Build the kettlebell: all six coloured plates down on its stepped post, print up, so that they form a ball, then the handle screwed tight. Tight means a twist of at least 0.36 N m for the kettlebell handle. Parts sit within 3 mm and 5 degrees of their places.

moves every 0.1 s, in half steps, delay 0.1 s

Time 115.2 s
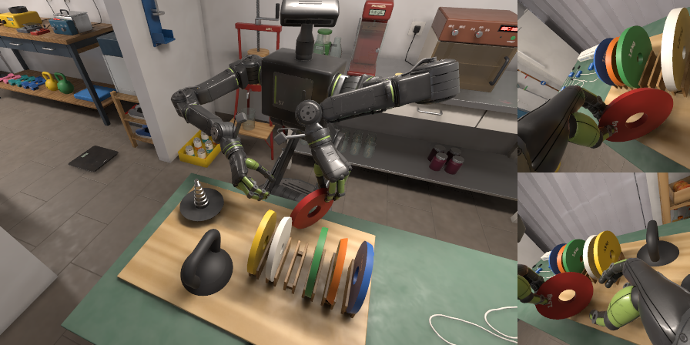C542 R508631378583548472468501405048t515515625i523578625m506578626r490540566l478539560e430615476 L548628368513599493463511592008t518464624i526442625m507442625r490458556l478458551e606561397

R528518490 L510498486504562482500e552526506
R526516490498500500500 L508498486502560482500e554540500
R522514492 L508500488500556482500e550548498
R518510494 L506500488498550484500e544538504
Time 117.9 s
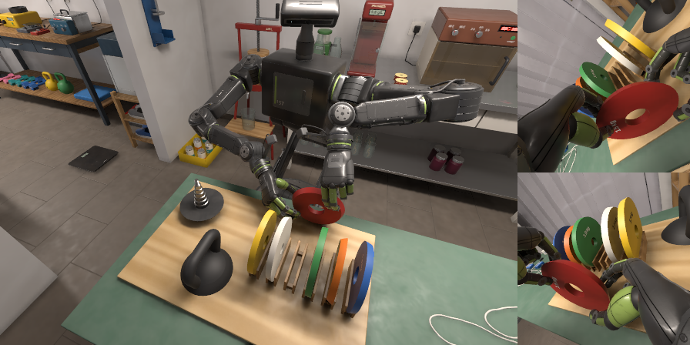C542 R530644372583547471466502406048t515515625i523578625m506578626r490540566l478539560e447629465 L551628361525595478539511591008t516464624i525441626m502441625r490458556l478458551e625575400

Lm504519489
Lt499467483i495522490m502517490
Lm497514493
Rt500506500i500495500m500495500 Lt501466483i495520491m499516492
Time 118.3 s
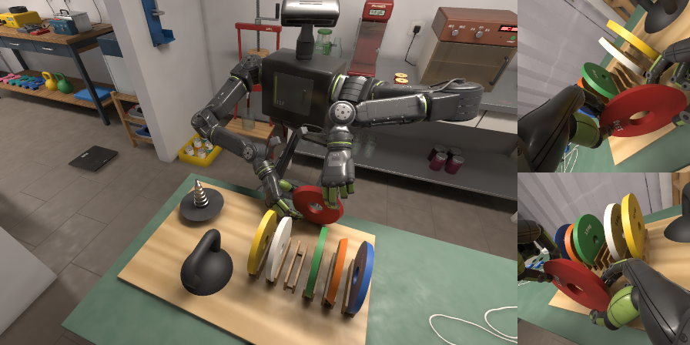C542 R531645372583547471466502406048t515515625i523578625m506578626r490540566l478539560e448630465 L551627361525594478539511591006t515463624i525442625m503443624r490458556l478458551e625575400

R500498502 Lm502517490
Rt500505500i500496500m500494500
Rt500505500i500496500m500494500 Li493522489m503516490
Rt500504500i500496500m500494500
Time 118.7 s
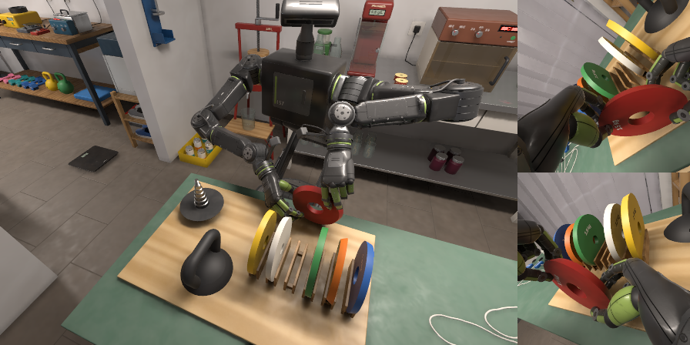C542 R531645371583547471466502406037t515521625i523573625m506572626r490540566l478539560e448630465 L551627361525594477539512591004t516462623i527441626m501446623r490458556l478458551e625575400

Rt500504500i500496500m500494500 Lt500469484i494524489
Rt500505500i500496500m500494500 Lm502514492
Rt500505500i500496501m500494500
Rt500505500i500496501m500494500 Lt499470485m500512494
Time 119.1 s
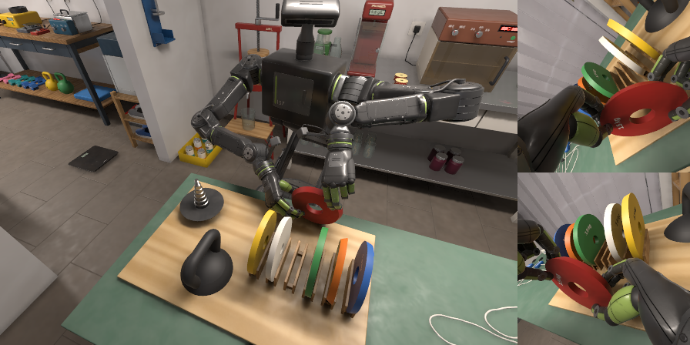C542 R531645371583547471466502406024t515527625i523568625m506564626r490540566l478539560e448630465 L552627361525594477539512591004t516461623i521439626m507445623r490458556l478458551e625575400

Rt499505500i500495500m500494500 Lm498509496
Rt499505500i500493500m500494500
Rt500505500i500493500m500494500 Lt498471485m498510495
Rt500500499i500493499m500499499
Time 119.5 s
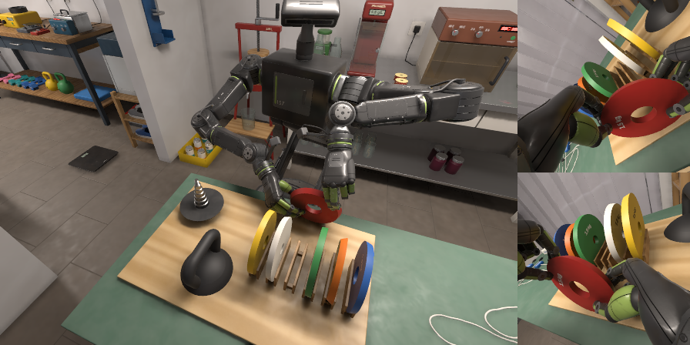C542 R531645372583547471466502406013t515532625i524561626m506557626r490540566l478539560e448630465 L552627361525594477539511591004t516460623i521438626m507445624r490458556l478458551e625575400

Rt500503499i500497499m500497499 Li499526488m499511494
Rt501518495i499492497m499492496r500500498l501500499
Rt503531488i497486495m499486493r500500497l501500497
R500496504500500498500t505539481i496481492m498482490r500500497 L500500504
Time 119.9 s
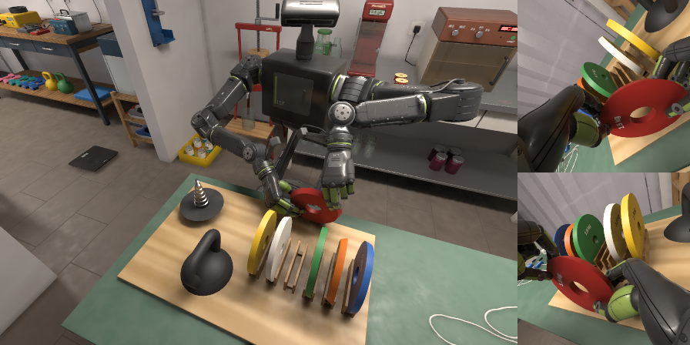C542 R531645371583547471466502406009t515533625i524558626m506556626r490540565l479539559e448630465 L552627361525594478539511591003t514460623i521438626m505445623r490458556l478458551e625575400

R498482504500500496500r500500497l501500497 L498482504504500504500
R496466504500500492500t504538481i497480491m497481489r500500497 L498464504510498508500
R486450510510496488500i497481492r500500497l500500498 L490454502522492512500i497527488m500508496
R476448518522494484500i496482492r500500497l500500498 L482456502538488514500
